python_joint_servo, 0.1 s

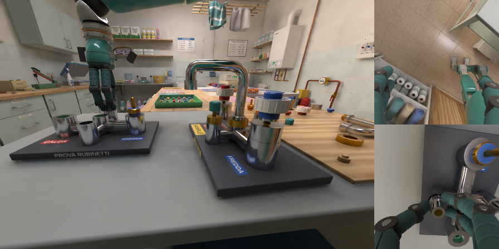R joints 114 46 -88 72 -74 84 72, 585 -111 940, -3 3 -100, -91 41 4, 16, tips 0 -17 145, 12 15 146, -12 18 146. L joints 100 118 -49 124 -56 106 -51, 301 380 1116, 0 0 -100, 0 -100 0, 126, tips 0 75 145, 12 -74 147, -12 -74 147. Torso joints 432. Base. Head -38 20. Camera 176 -58 1009, 74 -58 -34, -62 -79 0
right.servo_j([1.990, 0.804, -1.529, 1.249, -1.289, 1.460, 1.265])
right.gripper.move(0.016)
right.move_thumb(0.000, -0.017, 0.145)
right.move_index(0.012, 0.015, 0.146)
right.move_middle(-0.012, 0.018, 0.146)
left.servo_j([1.746, 2.053, -0.854, 2.158, -0.970, 1.845, -0.889])
left.gripper.move(0.126)
left.move_thumb(0.000, 0.075, 0.145)
left.move_index(0.012, -0.074, 0.147)
left.move_middle(-0.012, -0.074, 0.147)
torso.move(0.432)
base.move(0.000, 0.000, 0.000)
head.move(-0.665, 0.349)

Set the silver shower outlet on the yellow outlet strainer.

right.servo_j([2.027, 0.829, -1.588, 1.291, -1.249, 1.401, 1.770])
right.gripper.move(0.002)
right.move_thumb(0.000, 0.003, 0.136)
right.move_index(0.012, 0.001, 0.140)
right.move_middle(-0.012, 0.001, 0.140)
left.servo_j([1.750, 2.055, -0.850, 2.156, -0.967, 1.849, -0.889])
torso.move(0.431)
head.move(-0.662, 0.348)
